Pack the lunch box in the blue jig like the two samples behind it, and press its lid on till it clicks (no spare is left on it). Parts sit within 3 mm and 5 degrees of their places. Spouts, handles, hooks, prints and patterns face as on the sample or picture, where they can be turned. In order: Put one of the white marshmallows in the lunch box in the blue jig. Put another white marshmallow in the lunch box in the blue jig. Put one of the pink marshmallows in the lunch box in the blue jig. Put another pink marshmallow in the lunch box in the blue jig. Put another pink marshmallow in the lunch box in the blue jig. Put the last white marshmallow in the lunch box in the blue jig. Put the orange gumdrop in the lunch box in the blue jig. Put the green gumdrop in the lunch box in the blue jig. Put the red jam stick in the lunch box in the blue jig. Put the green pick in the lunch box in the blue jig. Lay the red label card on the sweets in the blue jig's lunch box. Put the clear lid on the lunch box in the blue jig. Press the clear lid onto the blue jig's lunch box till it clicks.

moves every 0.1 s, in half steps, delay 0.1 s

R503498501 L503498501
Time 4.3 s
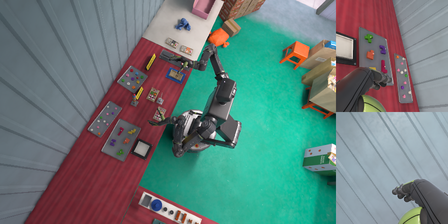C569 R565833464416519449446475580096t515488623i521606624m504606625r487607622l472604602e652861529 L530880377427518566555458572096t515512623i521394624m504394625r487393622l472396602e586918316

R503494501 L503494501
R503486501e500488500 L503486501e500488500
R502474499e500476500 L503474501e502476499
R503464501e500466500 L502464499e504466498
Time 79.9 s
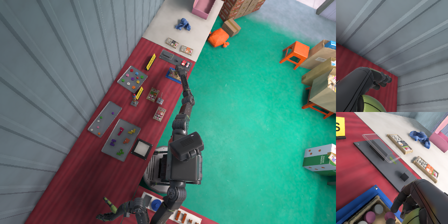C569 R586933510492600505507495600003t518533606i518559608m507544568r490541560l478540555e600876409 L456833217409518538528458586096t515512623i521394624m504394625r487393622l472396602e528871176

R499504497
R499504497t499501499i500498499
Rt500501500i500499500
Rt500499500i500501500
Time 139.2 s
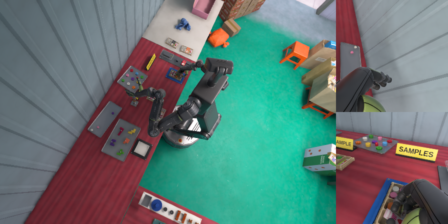C569 R598930496476584452408496540004t518533606i519559607m506544567r490541559l478541553e692906470 L488833417440518578567458561096t515512623i521394624m504394625r487393622l472396602e531871346

hold
hold
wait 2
R504500500
hold
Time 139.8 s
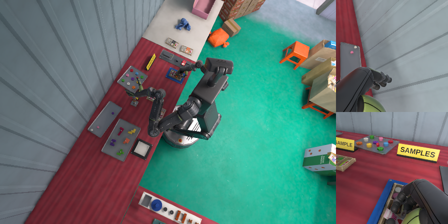C569 R596930495475584451408496540004t518533606i519559607m506544567r490541559l478541553e692906469 L488833417440518578567458561096t515512623i521394624m504394625r487393622l472396602e531871346

R502500502
hold
hold
R496502504500498500500
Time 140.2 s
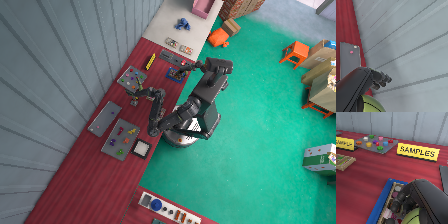C569 R597931495475584451408496540004t518533606i519559607m506544567r490541559l478541553e692906469 L488833417440518578567458561096t515512623i521394624m504394625r487393622l472396602e531871346

R495504508500494500500
R496508506
R500514502
R502514498
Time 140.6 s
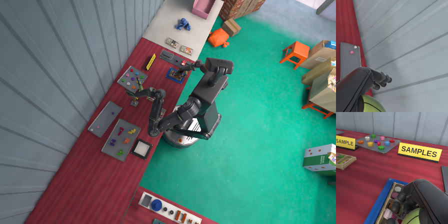C569 R596932496477584451407496537004t518533606i519559607m506544567r490541559l478541553e691906471 L488833417440518578567458561096t515512623i521394624m504394625r487393622l472396602e531871346

R504512496
R504508498
R502506500i500499500
hold
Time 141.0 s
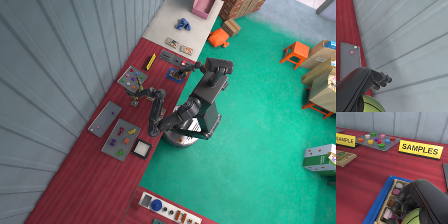C569 R596935495477584451407496538004t518533606i519559607m506544567r490541559l478541553e691906470 L488833417440518578567458561096t515512623i521394624m504394625r487393622l472396602e531871346

Rt500499500i500501500
Rt500497500i500502499
hold
Rt500499500i500503500m500500502r500500502l500500501
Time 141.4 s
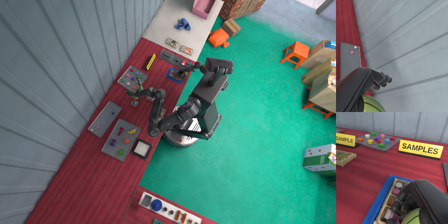C569 R596935495477584451407496538006t518531605i519561607m506544567r490541559l478541553e691906470 L488833417440518578567458561096t515512623i521394624m504394625r487393622l472396602e531871346

Rt499500501i499502501m500499505r500499504l501498503
R500486502i499502501m500500505r500499504
R498472502500496500500m500500505r500499505l500498503
R494470506506482498500m500500502r500500502l500500502
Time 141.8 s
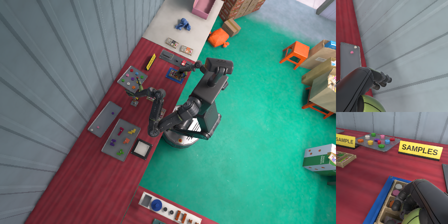C569 R596934495477584451407496538008t517531606i518563608m506543571r490540562l479539556e691906470 L488833417440518578567458561096t515512623i521394624m504394625r487393622l472396602e531871346

R491474511512466495500m500500502r500500502l500500502
R489482515518452495500r500500502e470502592
R487488513520446497500l500500502
R487490511520444499500m500500501
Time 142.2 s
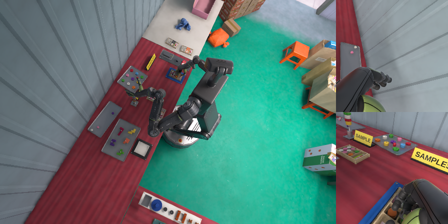C569 R595929497490588454401497515008t517531606i518564608m506543573r490540565l479539558e688907485 L488833417440518578567458561096t515512623i521394624m504394625r487393622l472396602e531871346

R491492511522442503500
R491492511522442505500
R491494509520442507500
R491494509519442509500e457488549
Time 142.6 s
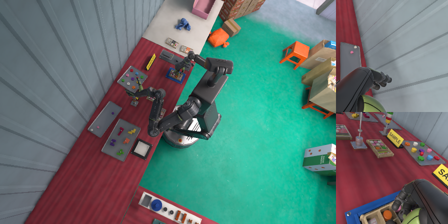C569 R592927501508595470406497467008t517531606i518564608m506543574r490540566l478539560e680904503 L488833417440518578567458561096t515512623i521394624m504394625r487393622l472396602e531871346

R491494509519444511500
R489496509519444513500
R489496511517442513500
R489496513515444515500
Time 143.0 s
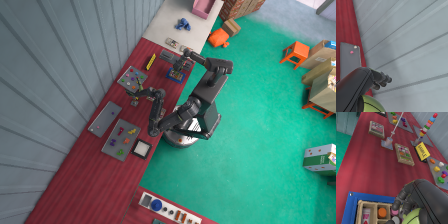C569 R590927504509599488429498430008t517531606i518564608m506543574r490540566l478539560e671901513 L487833417440518578567458561096t515512623i521394624m504394625r487393622l472396602e531871346

R487494515511448517500
R493496511507466512500
hold
hold
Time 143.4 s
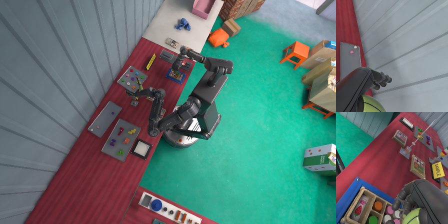C569 R587927506502600496454498411008t517531606i518564608m506543574r490540566l478539560e664898519 L487833417440518578567458561096t515512623i521394624m504394625r487393622l472396602e531871346

R502498498
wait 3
R502498498
hold
R502498498
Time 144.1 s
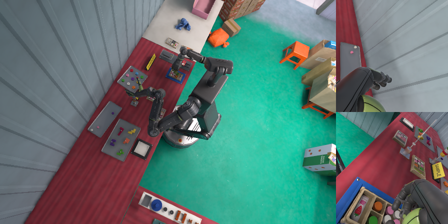C569 R587927506502600497454498411008t517531606i518564608m506543574r490540566l478539560e664898519 L487833417440518578567458561096t515512623i521394624m504394625r487393622l472396602e531871346

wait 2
R518500497504504498500t499489501i498511500
R534502494508506493500t497481507i498517505
R545508491513510491500t497483507i498515505e538500491
R547514491515512489500t499489505i499510506
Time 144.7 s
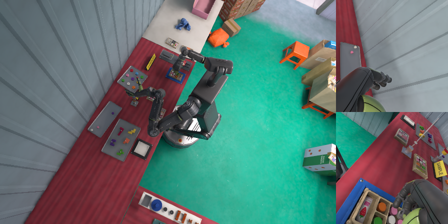C569 R590927505504600499452501412022t516521609i516573609m506543574r490540566l478539560e667898518 L487833417440518578567458561096t515512623i521394624m504394625r487393622l472396602e531871346

R542516491513512491500
R532516494510508493500
R518510497504504496500t500500501
R506502498
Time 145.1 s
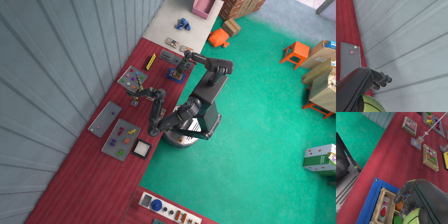C569 R599930504511599508446512417038t515510614i515583615m506543574r490540566l478539560e675897516 L488833417440518578567458561096t515512623i521394624m504394625r487393622l472396602e531871346

hold
hold
R506498504
R511500509
R513502515
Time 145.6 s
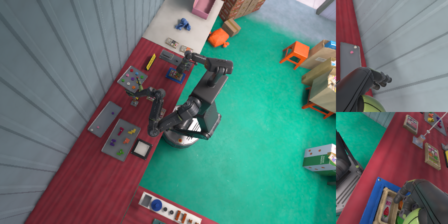C569 R600931504512599508445514417038t515511614i515583615m506543574r490540566l478539560e676897516 L487833417440518578567458561096t515512623i521394624m504394625r487393622l472396602e531871346

R517502517
R517502519
R515502517
R513502513
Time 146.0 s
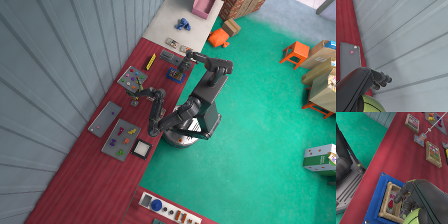C569 R603932508512599508445514417038t515511614i515583615m506543574r490540566l478539560e679895517 L488833417440518578567458561096t515512623i521394624m504394625r487393622l472396602e531871346

R511502509
R506504506
R502508500
R500508498
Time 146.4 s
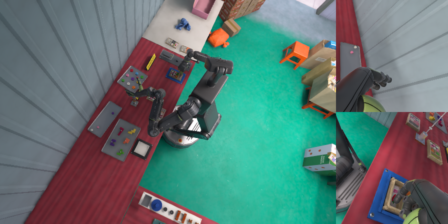C569 R605932510512599508445514417038t515511614i515583615m506543574r490540566l478539560e681894517 L488833417440518578567458561096t515512623i521394624m504394625r487393622l472396602e531871346

R502508498
R502504498
hold
R500498496
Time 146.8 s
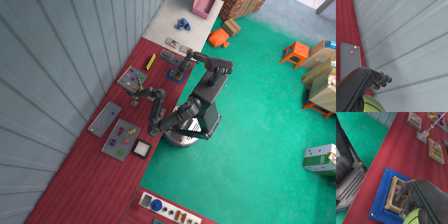C569 R605934510512599508445514417038t515511614i515583615m506543574r490540566l478539560e682894517 L488833417440518578567458561096t515512623i521394624m504394625r487393622l472396602e531871346

hold
R500498496
R500498496
R500498496
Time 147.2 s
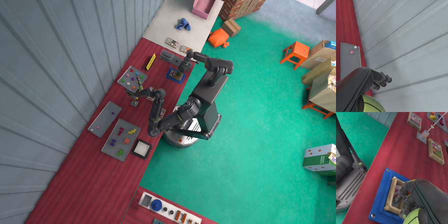C569 R605934510512599508445514417038t515511614i515583615m506543574r490540566l478539560e681895517 L488833417440518578567458561096t515512623i521394624m504394625r487393622l472396602e531871346

hold
R500492498
R500486498
R498482496
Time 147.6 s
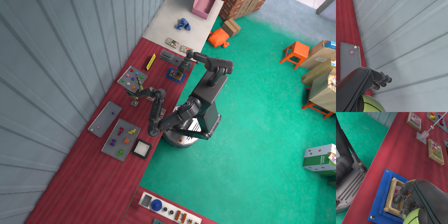C569 R604934509512599508445514417038t515511614i515583615m506543574r490540566l478539560e681895517 L488833417440518578567458561096t515512623i521394624m504394625r487393622l472396602e531871346

R495480492
R487486487
R481494481
R481496481
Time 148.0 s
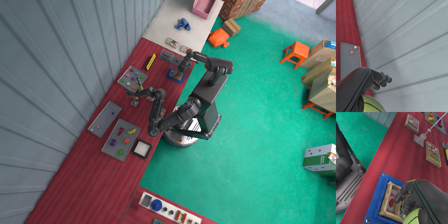C569 R603931508512599508445514417038t515511614i515583615m506543574r490540566l478539560e679895518 L488833417440518578567458561096t515512623i521394624m504394625r487393622l472396602e531871346

R487496485
R493498490
hold
hold
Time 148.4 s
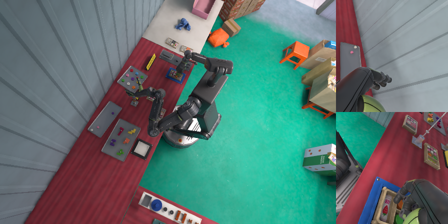C569 R599930504512599509445514417038t515511614i515583615m506543574r490540566l478539560e675897517 L487833417440518578567458561096t515512623i521394624m504394625r487393622l472396602e531871346

hold
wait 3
R504498502
hold
R502498500
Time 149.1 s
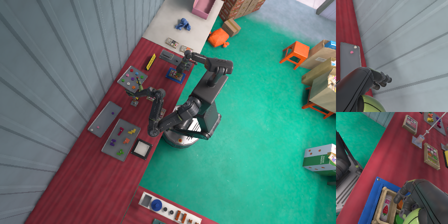C569 R600930505512599508445514417038t515511614i515583615m506543574r490540566l478539560e675897517 L487833417440518578567458561096t515512623i521394624m504394625r487393622l472396602e531871346

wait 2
R504502502e502504494
R508504503
R512504505
R515504507
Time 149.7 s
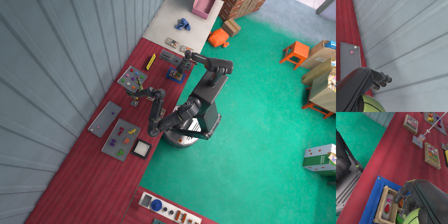C569 R600931505512599508445514417038t515511614i515583615m506543574r490540566l478539560e676897516 L487833417440518578567458561096t515512623i521394624m504394625r487393622l472396602e531871346

R512506505
R508504503
R504506502
R502508500
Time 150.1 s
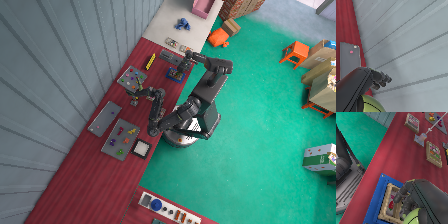C569 R602932506512599508445514417038t515511614i515583615m506543574r490540566l478539560e679896516 L488833417440518578567458561096t515512623i521394624m504394625r487393622l472396602e531871346

R502508500
R502508500
hold
R504502498
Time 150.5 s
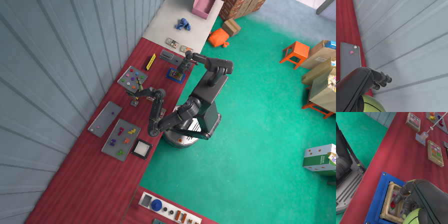C569 R602934507512599508445514417037t515511614i515583615m506543574r490540566l478539560e679896516 L488833417440518578567458561096t515512623i521394624m504394625r487393622l472396602e531871346

hold
R504500498i499502500
R504494498
R504488498
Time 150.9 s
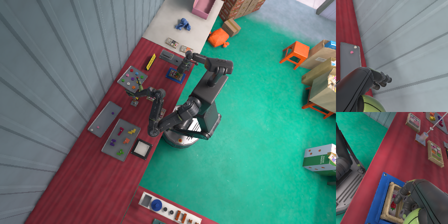C569 R603934506512599508445513417037t515511614i515582615m506543574r490540566l478539560e679896516 L488833417440518578567458561096t515512623i521394624m504394625r487393622l472396602e531871346

R500482496
R494480494
R487486487i501499500
R481492481
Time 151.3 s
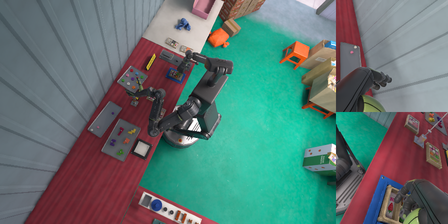C569 R602931505512599508445514417038t515511614i514584615m506543574r490540566l478539560e678896517 L488833417440518578567458561096t515512623i521394624m504394625r487393622l472396602e531871346

R481496481
R485498485
R493498490
hold
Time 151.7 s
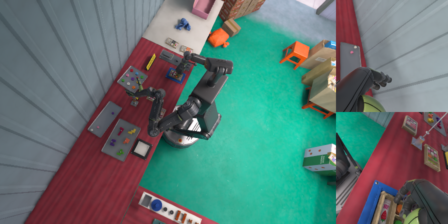C569 R598930502512599508445514417037t515511614i515583615m506543574r490540566l478539560e674898516 L487833417440518578567458561096t515512623i521394624m504394625r487393622l472396602e531871346

hold
hold
R504500504
R507502508
R509504513
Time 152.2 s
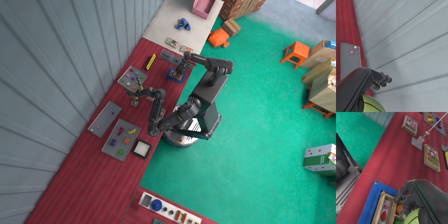C569 R598931502512599508445514417037t515511614i515583615m506543574r490540566l478539560e674898516 L487833417440518578567458561096t515512623i521394624m504394625r487393622l472396602e531871346

R511504517
R511506517
R509506515
R507502514
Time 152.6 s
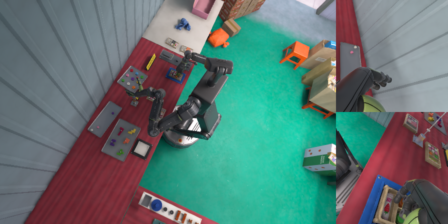C569 R600932505512599508445514417037t515511614i515583615m506543574r490540566l478539560e676897517 L488833417440518578567458561096t515512623i521394624m504394625r487393622l472396602e531871346

R507500510
R504504504
R502508500
R502510498e499506490
